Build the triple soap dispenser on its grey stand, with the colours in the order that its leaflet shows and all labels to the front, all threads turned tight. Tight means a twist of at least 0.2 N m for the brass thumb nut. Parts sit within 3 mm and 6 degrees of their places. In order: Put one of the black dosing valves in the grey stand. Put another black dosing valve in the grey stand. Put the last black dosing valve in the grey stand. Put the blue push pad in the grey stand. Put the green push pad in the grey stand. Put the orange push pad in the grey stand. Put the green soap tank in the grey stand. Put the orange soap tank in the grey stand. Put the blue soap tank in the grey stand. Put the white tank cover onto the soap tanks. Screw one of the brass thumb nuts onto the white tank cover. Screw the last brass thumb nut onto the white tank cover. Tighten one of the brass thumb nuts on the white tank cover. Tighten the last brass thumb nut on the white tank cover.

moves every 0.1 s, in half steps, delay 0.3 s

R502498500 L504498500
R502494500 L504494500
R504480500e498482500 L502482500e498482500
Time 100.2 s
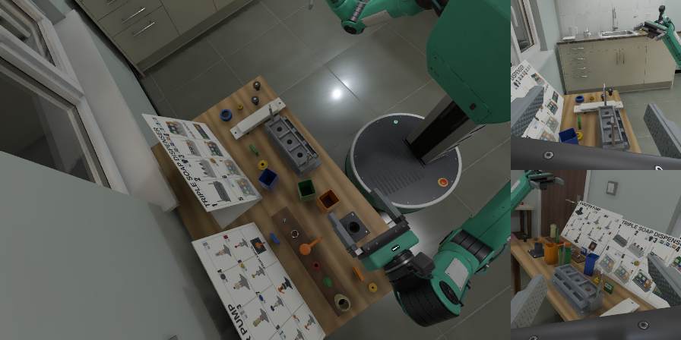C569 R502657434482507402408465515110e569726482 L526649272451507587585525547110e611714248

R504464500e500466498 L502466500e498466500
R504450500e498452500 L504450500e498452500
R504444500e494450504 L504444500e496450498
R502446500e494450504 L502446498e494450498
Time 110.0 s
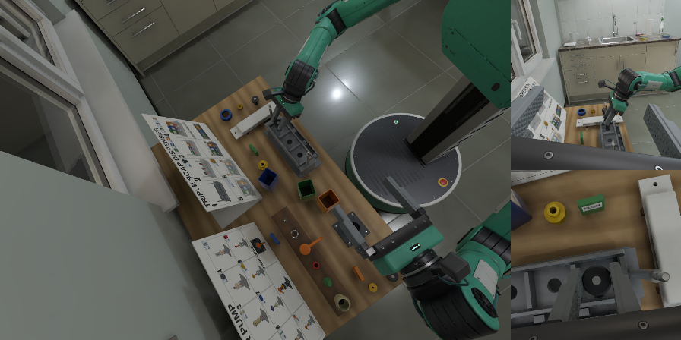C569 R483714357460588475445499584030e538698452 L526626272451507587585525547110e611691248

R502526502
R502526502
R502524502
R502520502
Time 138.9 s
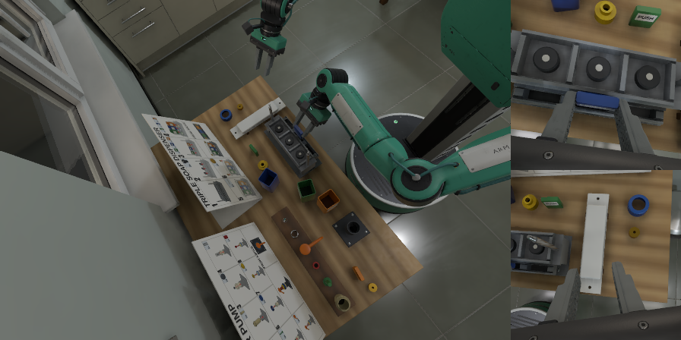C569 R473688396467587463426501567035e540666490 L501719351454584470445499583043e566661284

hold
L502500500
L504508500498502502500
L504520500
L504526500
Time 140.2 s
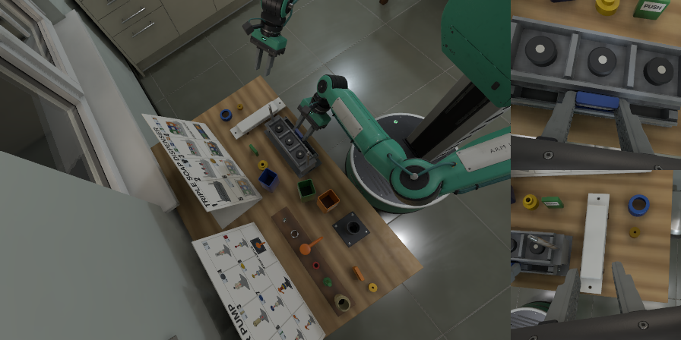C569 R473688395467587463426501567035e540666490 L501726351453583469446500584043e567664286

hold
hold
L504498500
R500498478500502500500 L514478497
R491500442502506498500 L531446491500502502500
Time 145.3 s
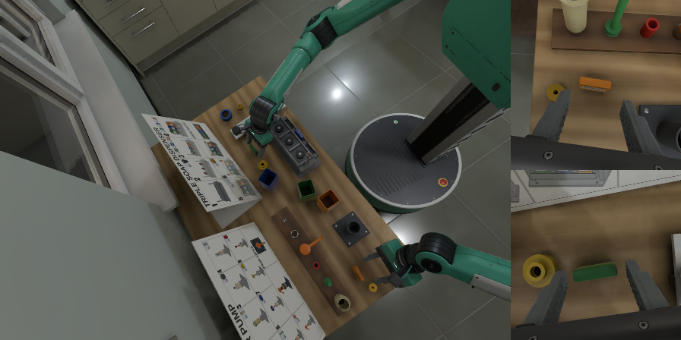C569 R458735343470593477439500579064e526689434 L548721233453586478458500591055e653640212

R500498502500500500460
R502498502500500500490
R508482501498500500490
R516456501498502500490
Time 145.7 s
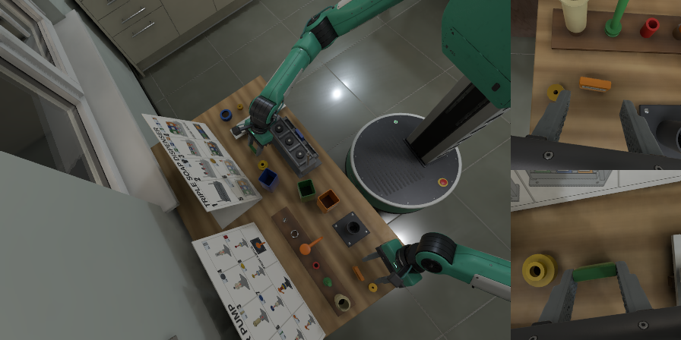C569 R458735343471593477439500579043e526689434 L548721233453586478458500591055e653640212

R528432500
R542418497500502500500
R556414496
R564418495500504498500
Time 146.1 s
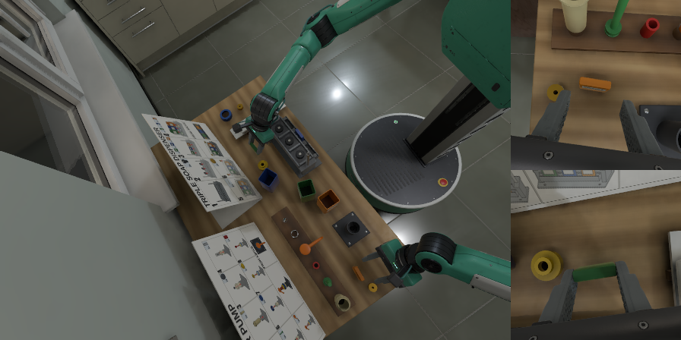C569 R461727343470593476439501579043e525688436 L548721233453586478458500591055e653640212

R574430494e500500498
R584446493
R596462492502502500500
R602478492502504500500
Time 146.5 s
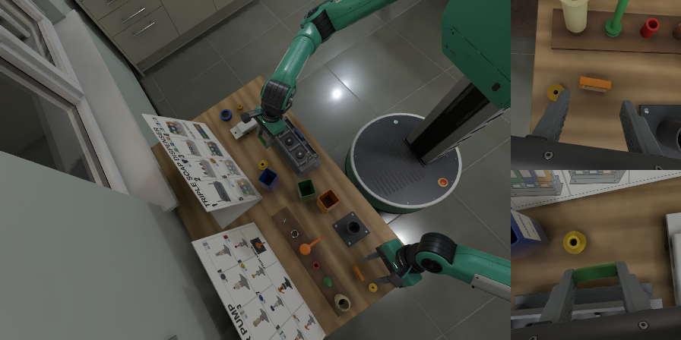C569 R474711342470593477441501581043e524686438 L548721233453586478458500591055e653640212

R602490492e506508498
R604500492500502498500e498496504
R596514492500502498500e491486507
R586534493500502498500e500502504
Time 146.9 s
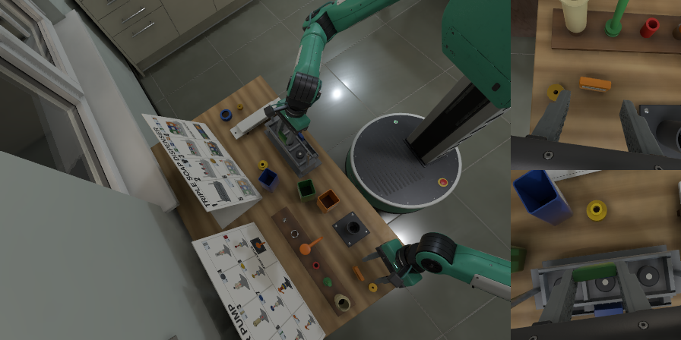C569 R494705340469593478443500582043e526688438 L548721233453586478458500591055e653640212

R560550497500502498500
R530560500500502500500
R508548501
R500524502
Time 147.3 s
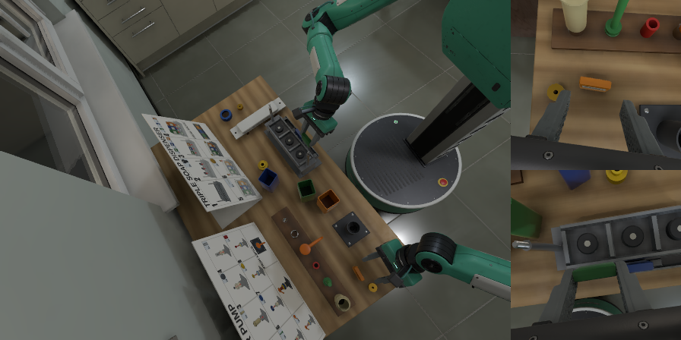C569 R511711338469593479444501583043e526689439 L548721233453586478458500591055e653640212

R500504502
hold
hold
R500508502
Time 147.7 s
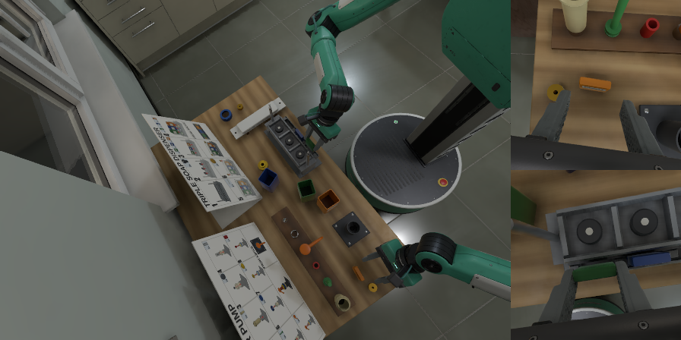C569 R512718338469593479444500583043e528691440 L548721233453586478458500591055e653640212

R500520500
R500526500500502498500
R500526500
R500524502500500500500
R502520502
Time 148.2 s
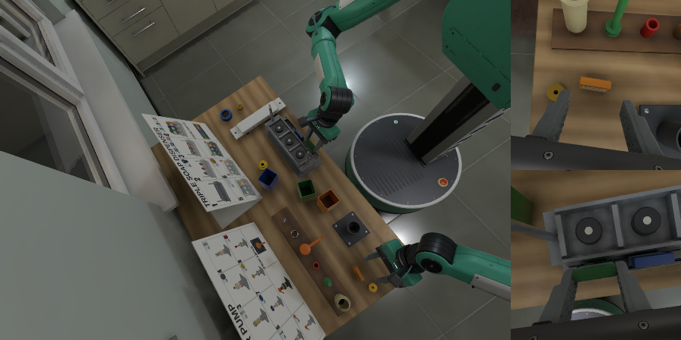C569 R512722338469593479445501583043e529692440 L548721233453586478458500591055e653640212

R502510502
hold
hold
L490522495e478504502
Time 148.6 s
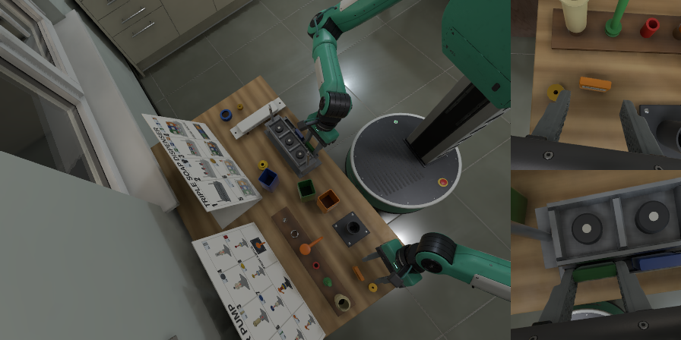C569 R512726338469593479445500583043e530694440 L548721233453586478458500591055e653640212

L479544490e466510503
L475550490
L481542493
L488532495
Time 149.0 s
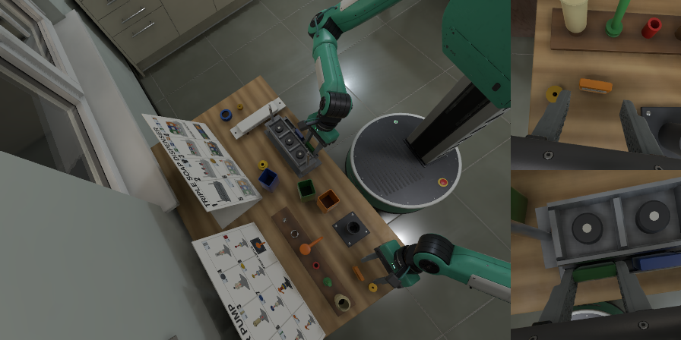C569 R512726338469593479445500583043e530694441 L545726232453586478458500591055e650641212

L490524497
L494512498
hold
hold
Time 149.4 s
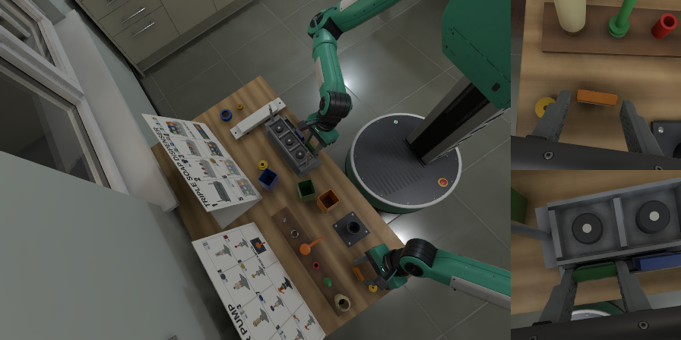C569 R512726338469593479445500583043e530694440 L542734230453586478458500591055e645645213

hold
R500500502500500500512 L500498502500500500460
L500498502500500500460
L500498502500500500460
L502498504500500500490
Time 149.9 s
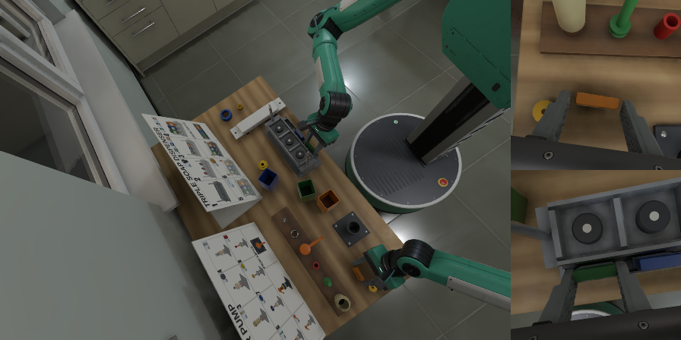C569 R512726338469593479445500583049e530694440 L542735230453586478458500591053e645645213

R503480510 L499482510500498500490
R504448524 L494454523500498500490
R494430545498500500500 L485428541
R477434570498500502500 L481414560500498500500e474474500
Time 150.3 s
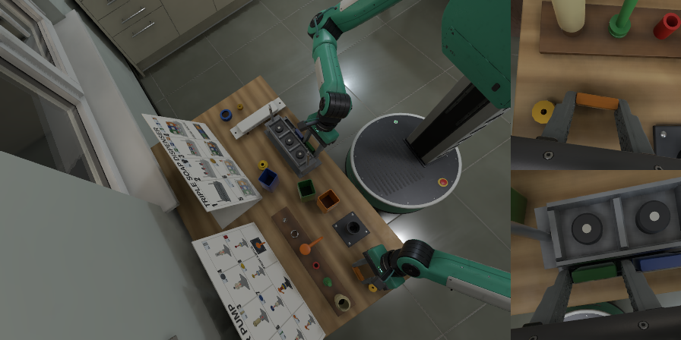C569 R512725338469593479445500583055e530693441 L542734231453586478457500591043e645645213

R463450587498498502500 L477414570500496500500e460474503
R455458592496498502500 L474412572e452474506
R455462592496500504500 L476414572500496500500e448476508
R455462592498500504500 L476414572e445474510
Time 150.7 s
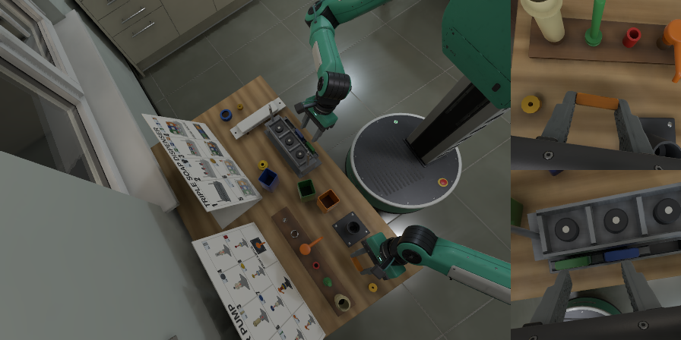C569 R508712351468592478444500583055e528686453 L538718241453586477456500590043e641640213

R455462590498498504500 L476416572500496500500
R453460592 L474416574
R455462592496500502500 L474424578500498500500
R455462592496500504500 L471434585500498500500e420472528
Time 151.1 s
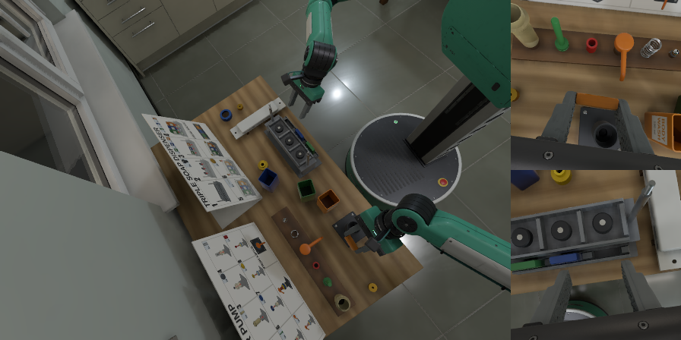C569 R498704370466591476444501583055e531676473 L532700257454586476454500589043e630634215

R455464592 L467448593500496500500e407476538
R455462592498500504500 L466462599e401484548
R455462590496498504500 L464478601500498500500e402492556
R455460590498498504500 L464488603500498500500e401500564
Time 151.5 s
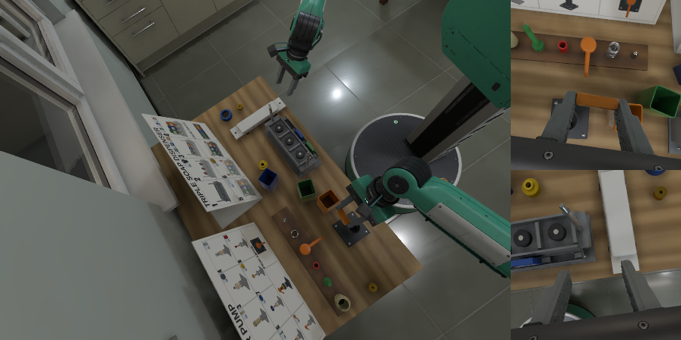C569 R488697389464590474443501582055e538664490 L525686274455586475452500588043e614629221

R455460592498500504500 L464496607e403504572
R457462592498500504500 L464498607500498502500e408502578
R459476586498500504500 L464498605
R466494573498500504500 L464496603
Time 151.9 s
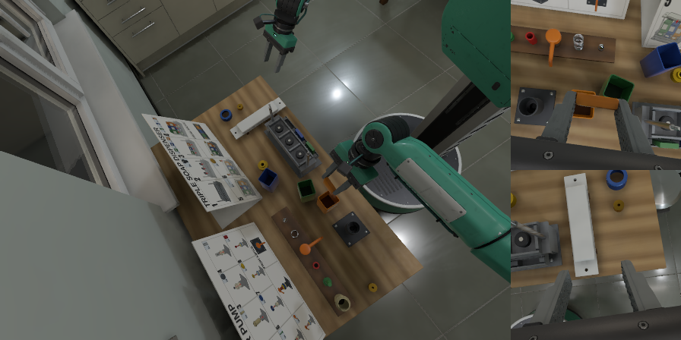C569 R478689408462588472442501582055e547650503 L517683296456586475450500587043e594628234

R478508550 L464500603500498500500
R490506523498500502500 L464498605
L464498605e438500597
L464498603502498502500
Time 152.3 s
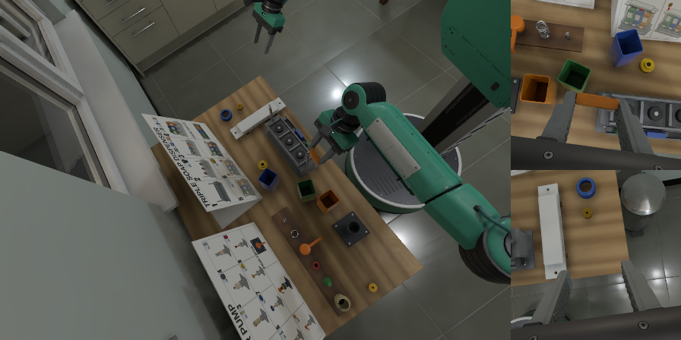C569 R471688423460587471442501582055e554640510 L509683319456586474449500586043e577629251

L464498605
L466498605
L466508603500498500500
L466524599
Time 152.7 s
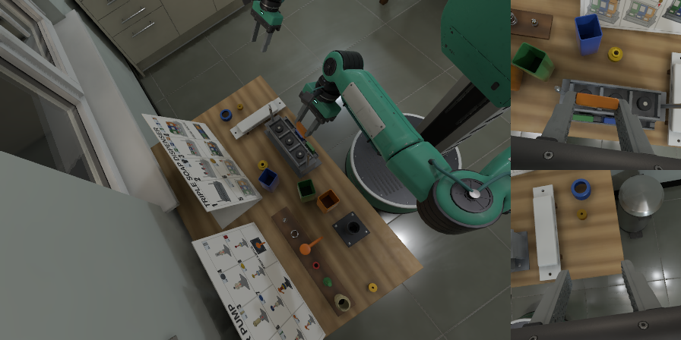C569 R470688424460587471442501582055e554639510 L501683341456586473448500585043e565629272

L472552580500498502500
L482580554
R504496498 L492598527502498502500
L499608508
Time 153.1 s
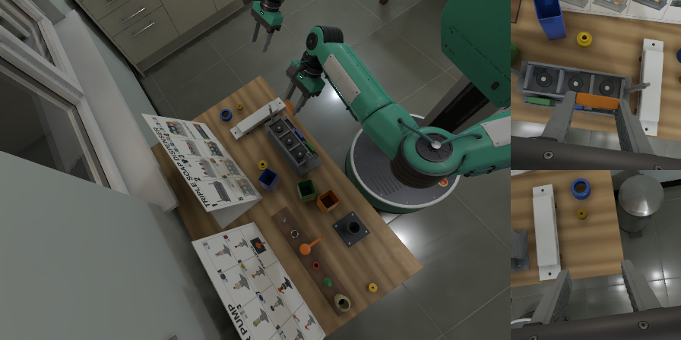C569 R470688424460587471442501582055e554639510 L494689362457586472446501584043e559633294

L502602500
L504588500
L504558500500498500500
L504526498
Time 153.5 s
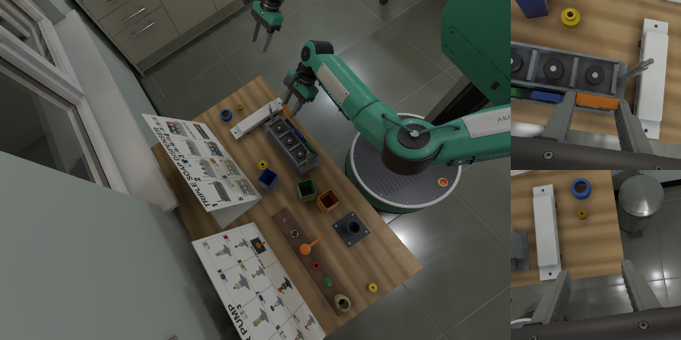C569 R470688424460587471442501582055e554639510 L492711365457586472446500584043e559645300

hold
hold
hold
hold
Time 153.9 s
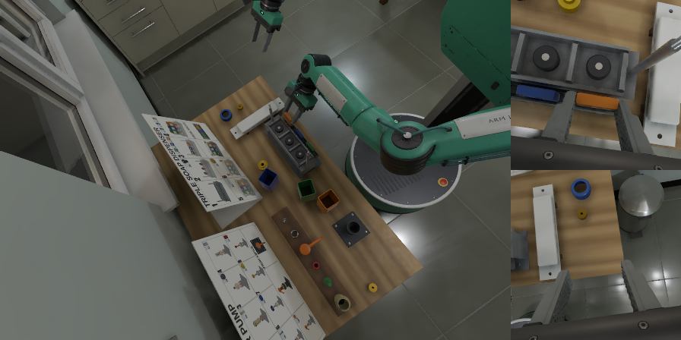C569 R470688424460587471442501582055e554639510 L492718366457586472445500583043e560650301

hold
R504498496 L504498496
hold
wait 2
L504508500
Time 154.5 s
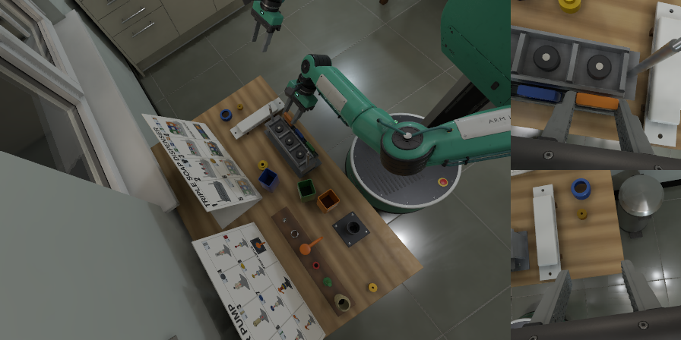C569 R470688424460587471442501582055e554639510 L492718365457586472445500583043e560650301

L504520500500502502500
L502526500
L502524498
L502522498
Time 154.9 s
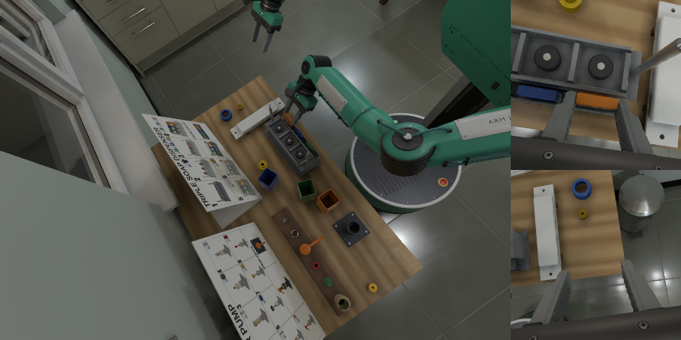C569 R470688424460587471442501582055e554639510 L493721365457586472445500584043e560651301

L502518500
L504510500
L504504500
hold
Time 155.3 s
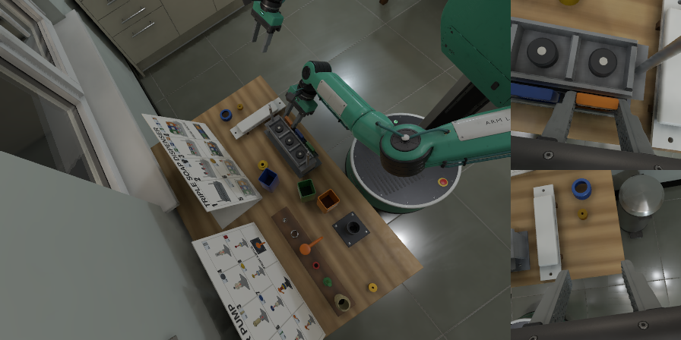C569 R470688423460587471442501582055e554639510 L492726365456585472445500584043e561654302

hold
L502504500502498498512
hold
L504504500502500500500
hold
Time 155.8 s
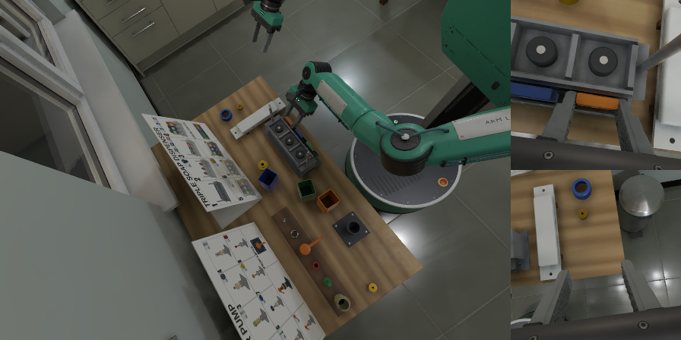C569 R471688423460587471442501582055e554639510 L492726365456585471445500584044e561654302

L508478495500498502500
L511446493500494502500
L510434477504486500500
L502450452508474497500
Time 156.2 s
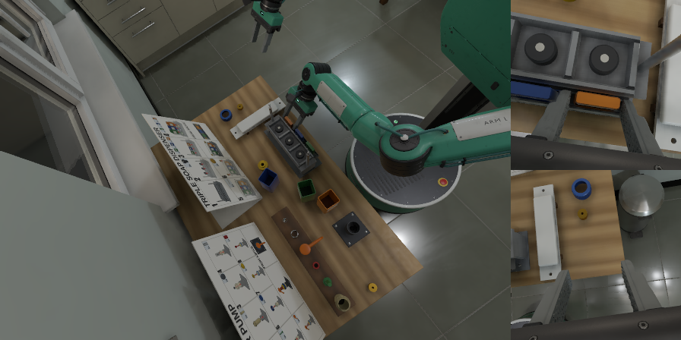C569 R470688423460587471442501582055e554639510 L493725365456585472445500583055e561654302

L494468430510466495500
L490478423510462495500
L488480421510460497500
R504496500 L488482423510462497500
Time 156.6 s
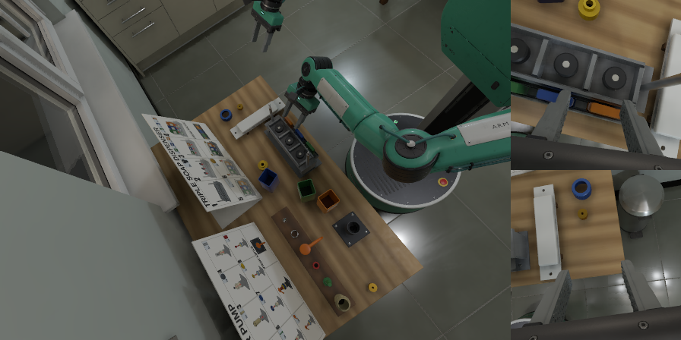C569 R470688423460587471442501582055e554639510 L493715356462587469432497573055e561649295

L488482421512462495500
L488482423512462495500
L488484423510462495500
L490482421510460497500
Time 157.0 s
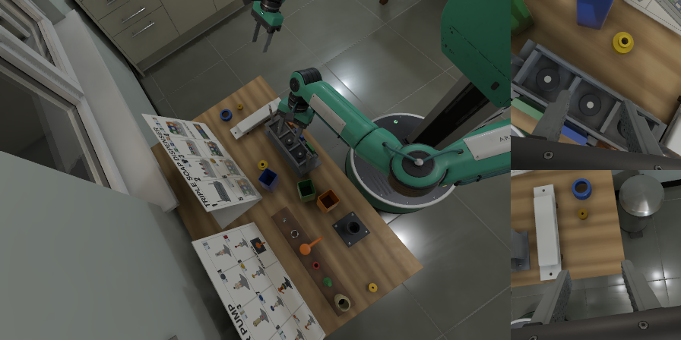C569 R471688424460587471442501582055e554639510 L490711340474591467414494551055e562649286

L496482424510462497500
L502482424510462495500
L514484425510462495500
L526484428512462497500e520498450
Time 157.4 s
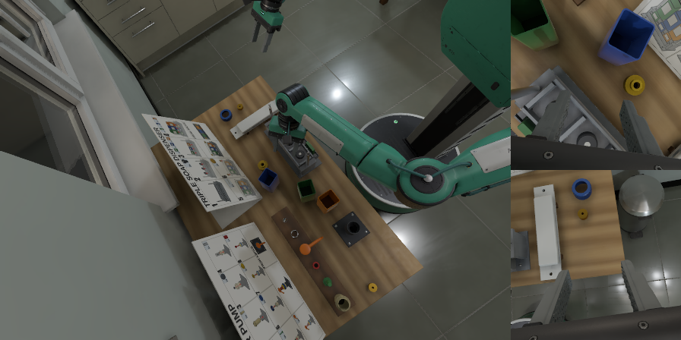C569 R470688423460587471442501582055e554639510 L487708324486594469403494524055e564648279

L544484428512462497500e527498438
L563484433510462495500
L569496440510466495500
L561516455508474497500
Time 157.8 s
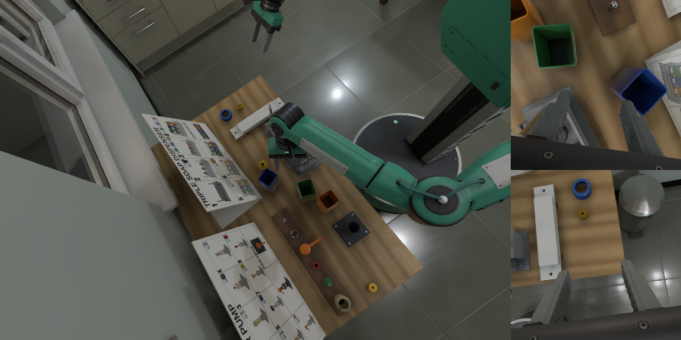C569 R470688423460587471442501582055e554639510 L492705308497597474400496496055e569648267

R502498500 L542524471504482498500
L521514488502492498500
hold
hold
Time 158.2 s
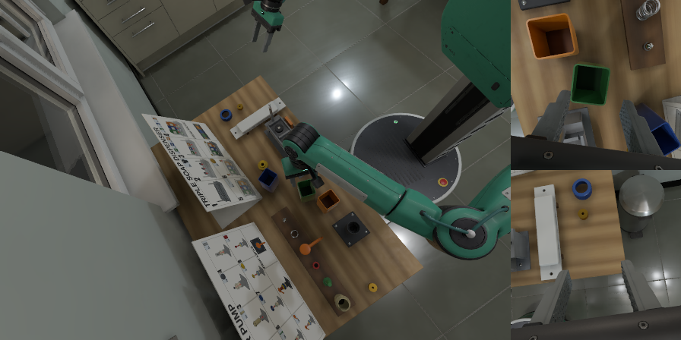C569 R471688423460587471442501582055e554639510 L504707298504598479403499476055e577652255

hold
L502526496502500500515
L502554494502500498500
L504562494
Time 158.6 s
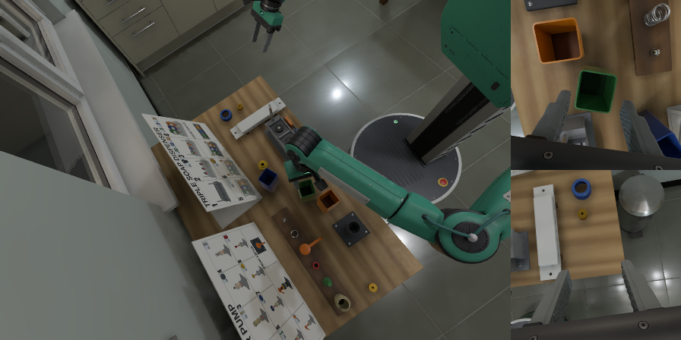C569 R470688424460587471442501582055e554639510 L505708298505598480403499475055e578652255

L502550496
L504540498
L504528498
L504514498
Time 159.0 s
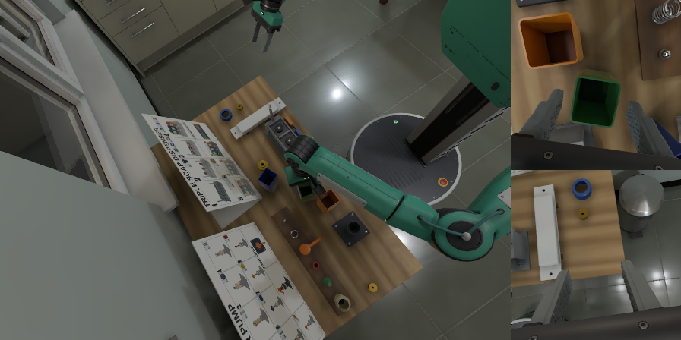C569 R470688423460587471442501582055e554639510 L504719297506598480403501475070e578657256

L504504498
hold
L502498500
L502498500500500500460
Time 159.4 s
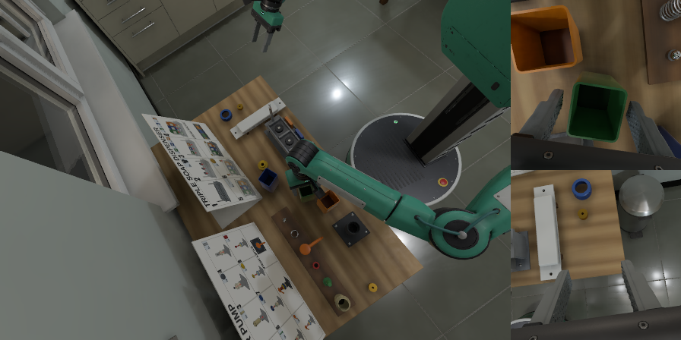C569 R470688423460587471442501582055e554639510 L505723297506598480403501475070e579659256

L502498500500500500460
L502498500500500500460
L502498500500500502460
L502492498500500502490
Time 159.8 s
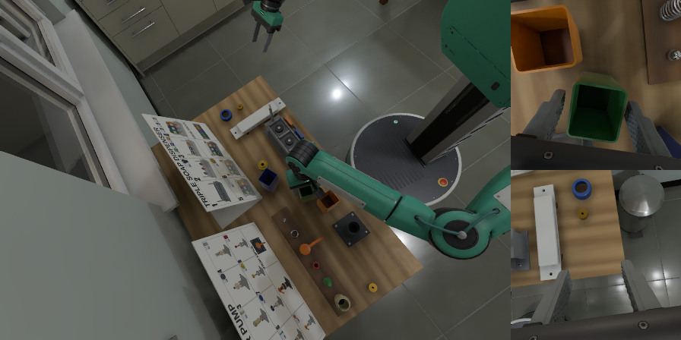C569 R470688423460587471442501582055e554639510 L505723297506598480403501475049e579659257

L504464498500506500490
L504428500500516500490
L504400500500526500500
L504388498500532500500
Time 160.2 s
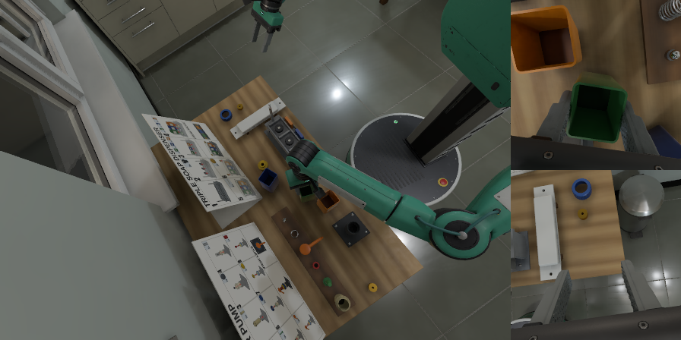C569 R470688423460587471442501582055e554639510 L505721297505598480403500477049e579658256

L504384498500534500500
L502386500500536500500
L502392500500538500500
L502402502500538498500e496432494
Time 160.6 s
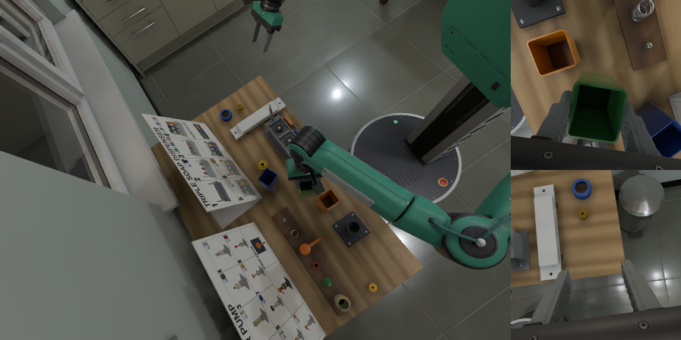C569 R471688423460587471442501582055e554639510 L505699297500598480400500498049e579647251

L499420508500540500500e494428498
L497438512500540500500e494442502
L495456514500540500500e496470504
L493466515500538500500
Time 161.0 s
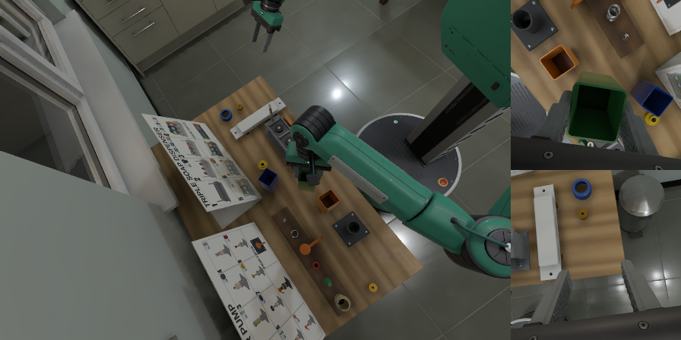C569 R470688423460587471442501582055e554639510 L504678298495598480403500526049e579632249

L491478517500540500500
L491482519500540502500
L492488521500540502500
L492492521500540500500
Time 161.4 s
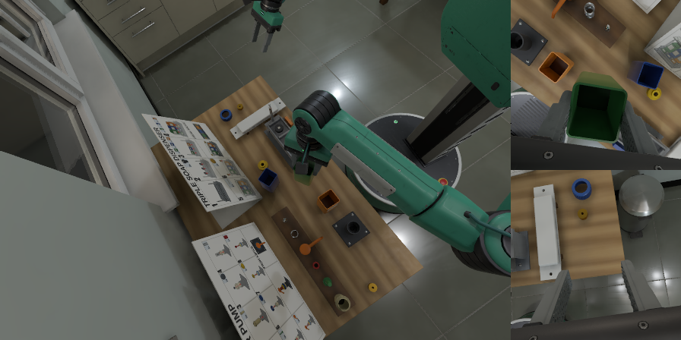C569 R470688423460587471442501582055e554639510 L502671301490598482415501553049e578627250

L490496521500538500500
L490498521500538500500
L492498521500540502500
L496498522500540502500
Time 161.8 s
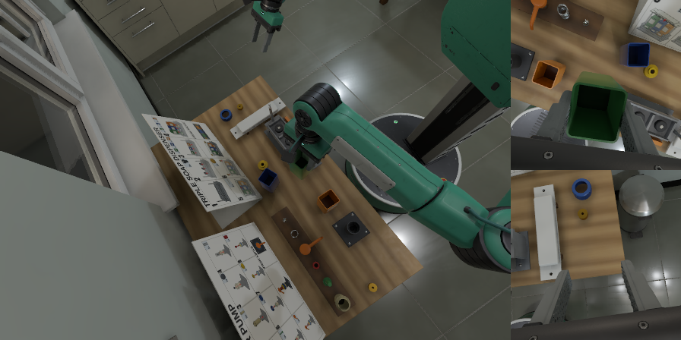C569 R470688423460587471442501582055e554639510 L500670306485598486434500575049e577627251

L498498522500540500500
L498498522500540500500
L498498522500540500500
L500498522500540500500
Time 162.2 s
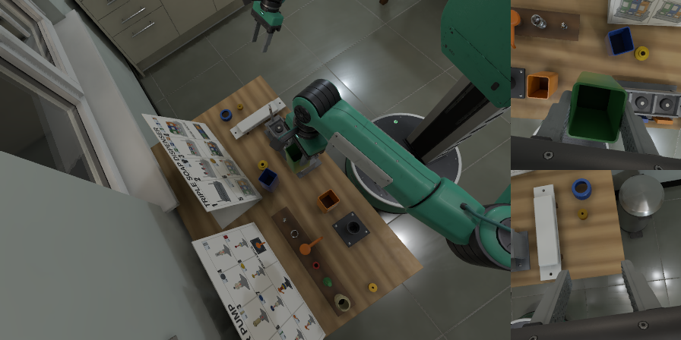C569 R470688423460587471442501582055e554639510 L498670311481598491458500591049e576627253

L502498522500538500500
L502498524502538500500
L504498524502540500500
L506498522500540502500
